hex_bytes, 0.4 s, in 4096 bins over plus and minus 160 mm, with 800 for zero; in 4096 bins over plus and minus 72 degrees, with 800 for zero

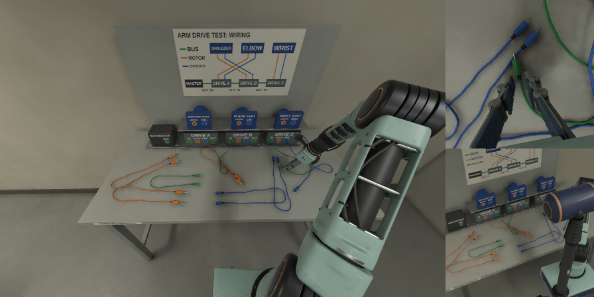R 347 637 549, -27 93 25, 67 0 74, 22. Base. Camera 663, 0 67 74, 100 0 0

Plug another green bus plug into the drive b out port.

7FA7FF817800800800D7F800800800
